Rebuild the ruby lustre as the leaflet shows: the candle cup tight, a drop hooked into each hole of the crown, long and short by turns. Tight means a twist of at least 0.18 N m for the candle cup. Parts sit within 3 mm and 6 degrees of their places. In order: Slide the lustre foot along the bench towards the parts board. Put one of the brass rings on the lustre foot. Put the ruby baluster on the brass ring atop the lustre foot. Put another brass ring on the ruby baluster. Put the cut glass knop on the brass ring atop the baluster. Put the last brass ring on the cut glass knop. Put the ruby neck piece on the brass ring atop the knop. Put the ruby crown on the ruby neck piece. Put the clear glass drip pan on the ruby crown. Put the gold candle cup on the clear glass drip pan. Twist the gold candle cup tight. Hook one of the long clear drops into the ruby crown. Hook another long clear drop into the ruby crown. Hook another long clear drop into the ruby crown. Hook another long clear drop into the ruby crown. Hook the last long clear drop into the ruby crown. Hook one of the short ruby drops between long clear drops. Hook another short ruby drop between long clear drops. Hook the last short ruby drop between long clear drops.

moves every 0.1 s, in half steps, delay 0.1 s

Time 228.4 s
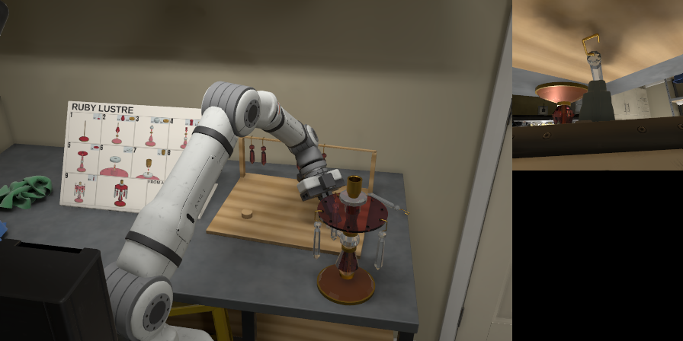C529 R547684510534571438587501549000e484589477

R509506498
R506498498
R500488500
R490484510
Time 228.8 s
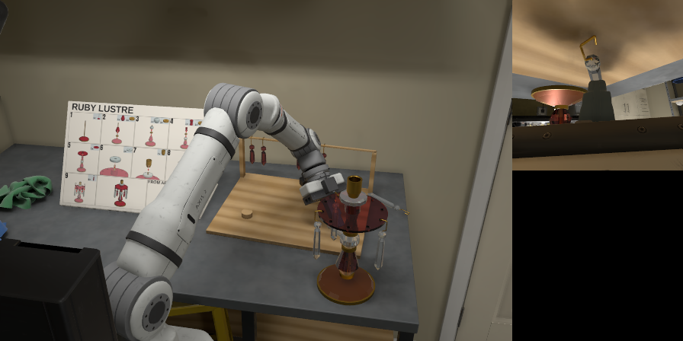C529 R548685510534570438587501549000e485590477

R482484525502500499530
R479490531
R482492528
R489496515
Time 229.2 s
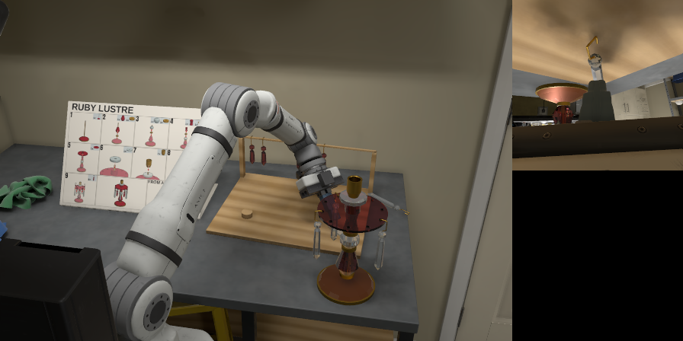C529 R545681515535571438587500549003e482591479

hold
hold
hold
hold
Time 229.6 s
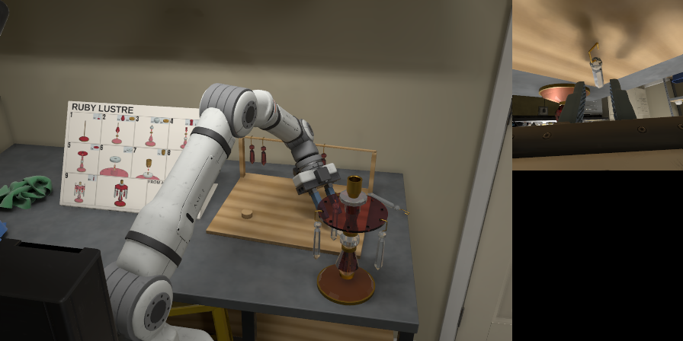C529 R544681517535571438587500549030e482591480

hold
R504510489
R509520480
R514528473
R514526476
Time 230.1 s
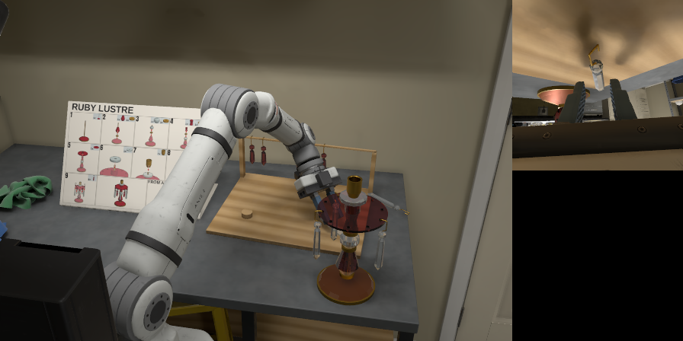C529 R545684514534571438587500549030e483591479

R511522478
R509518482
hold
hold
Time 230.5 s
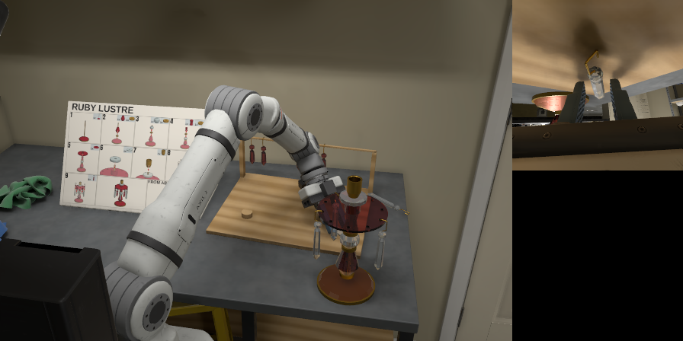C529 R547688511534571438587500549030e485592478

hold
R500500497500500500470
hold
hold
hold
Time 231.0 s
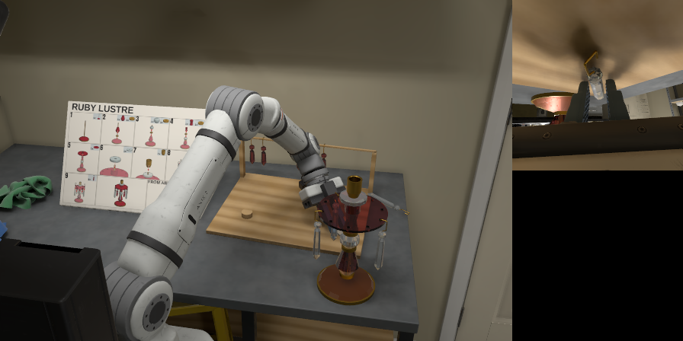C529 R548688511534571438587500549014e485592478

hold
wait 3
R500488497501494502500
R500474497505488503500
R503470497511476507500
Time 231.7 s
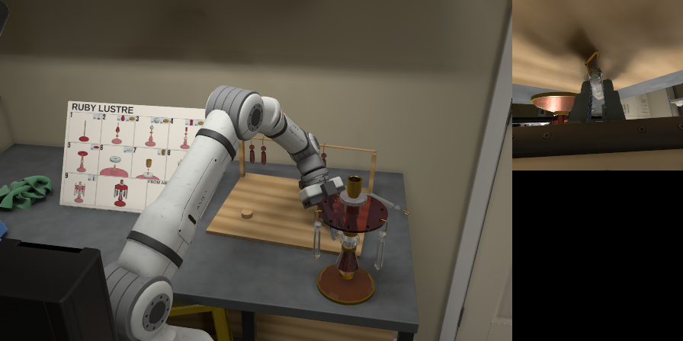C529 R548687511536571439586501551014e484589477

R507476499513462510500
R510476500517448514500
R510470500519438520500
R507466499520432525500
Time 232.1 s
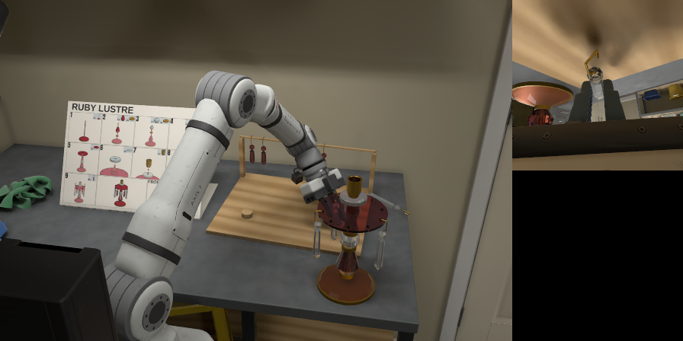C529 R549681511544580459567501574014e480576466

R507468499517432527500
R504468499513432528500
R503468497509432529500
R502466496506430532500
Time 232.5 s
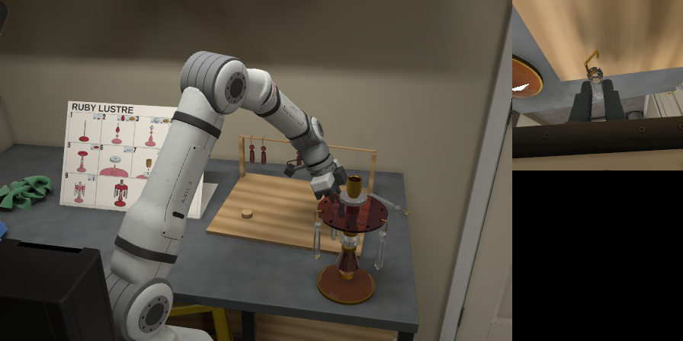C529 R550674511539591490524500597014e477566452

R502466493501430533500
R501466492496430532500
R500468490491430530500
R498468488489430530500
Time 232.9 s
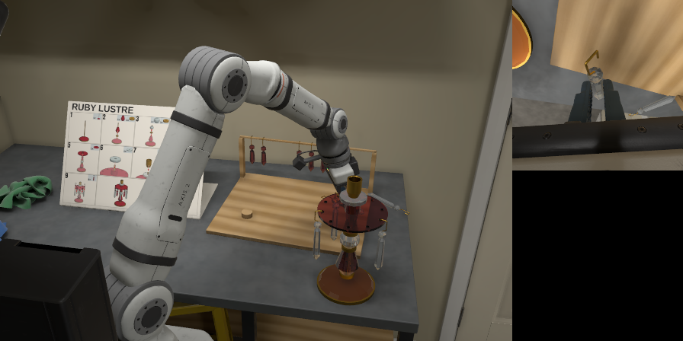C529 R551667511518598504475501597014e480565446

R500466487486430530500
R502466483482430528500
R503468479479432525500
R510474468471436524500
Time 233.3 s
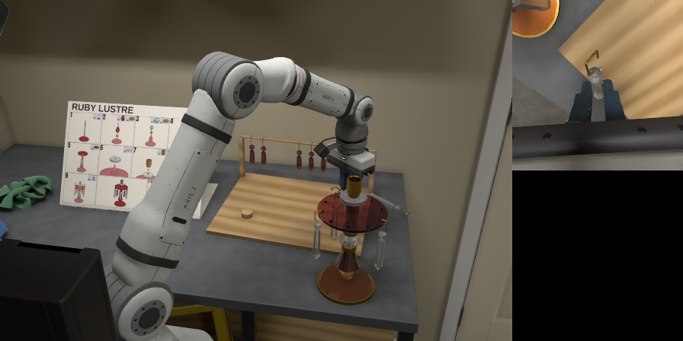C529 R551660508497600497432500573014e486569448

R520480458464442525500
R531490446456450526500
R539498434452458524500
R542504426447468521500
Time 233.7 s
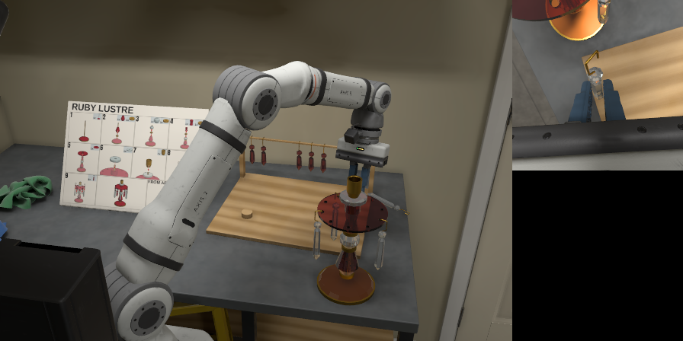C529 R556656499485594468409500541014e496579456

R544506425447474518500
R533508434456480513500
R518506443465486508500
R496502454478492502500
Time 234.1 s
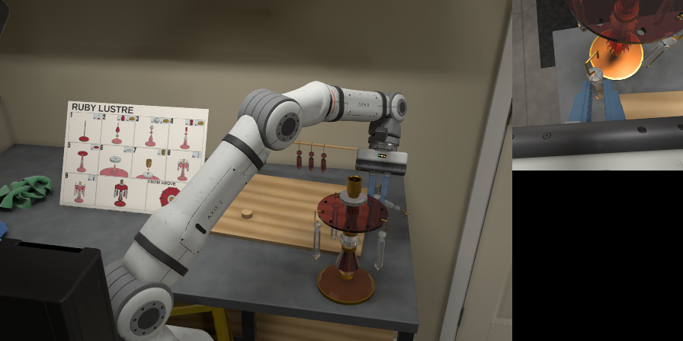C529 R563656487483578440403499526014e503589460

R482504463490496500500
R482500476497498500500
hold
hold
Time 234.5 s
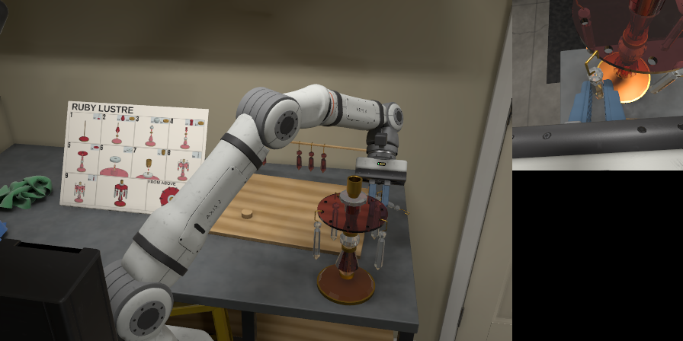C529 R561657480485571431402500522014e501586459

hold
R497502497
R495502494500498500500
R492502494
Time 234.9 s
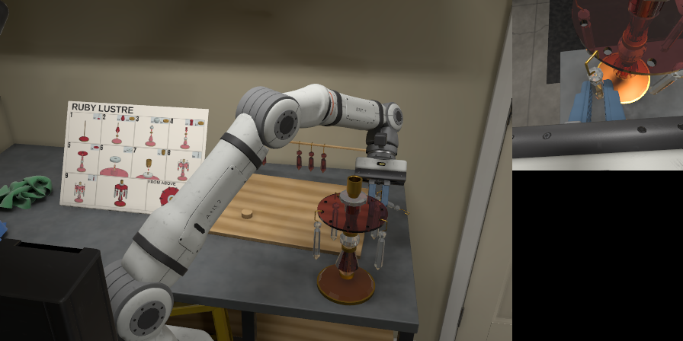C529 R561657480485571431402500522014e501586459

R489500493501498502500
R489502493
R491502492501498502500
R491502492
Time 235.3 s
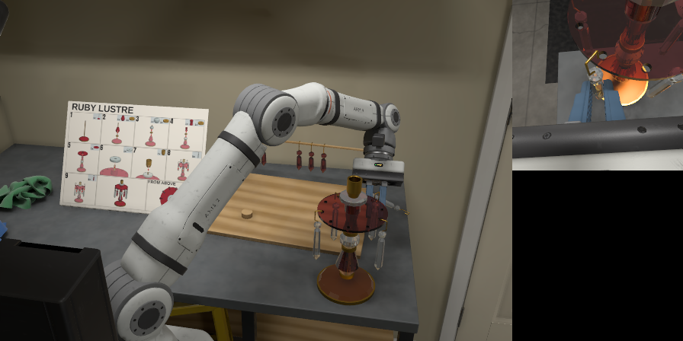C529 R560657479485571431402499521014e500584458

R493504495
R497508497
R499512498
R500514497
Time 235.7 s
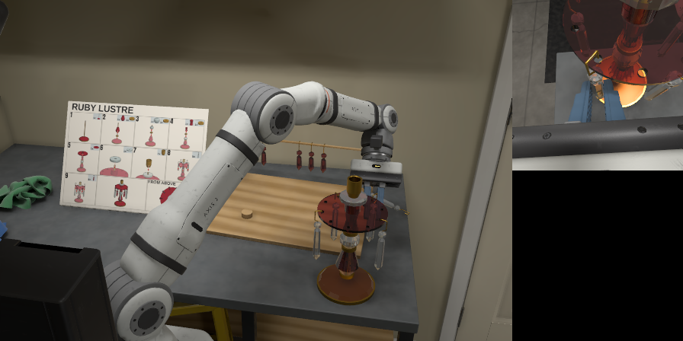C529 R559658479485571431402499520014e499584458

R499512496
R499512496
R497510497
R499510498
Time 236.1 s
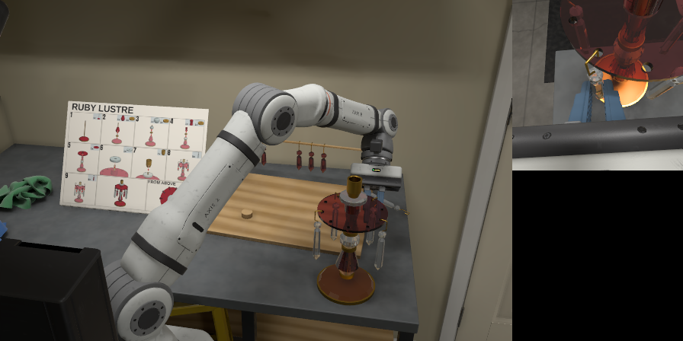C529 R559660478485571431402499520014e500585458

R499502498
hold
hold
hold
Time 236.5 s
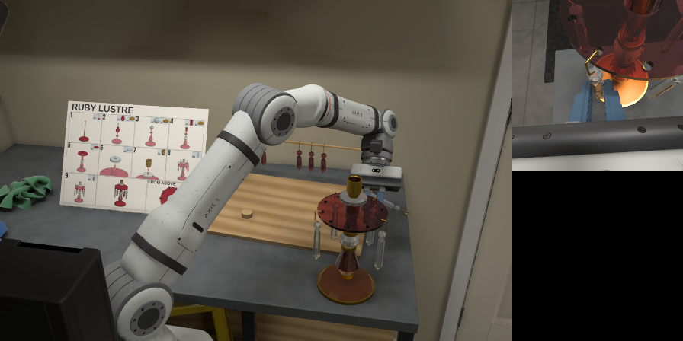C529 R559660479485571431402499520014e500585458

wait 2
R499502496502500499514
R499502496502500499509
hold
R499502498500500500500
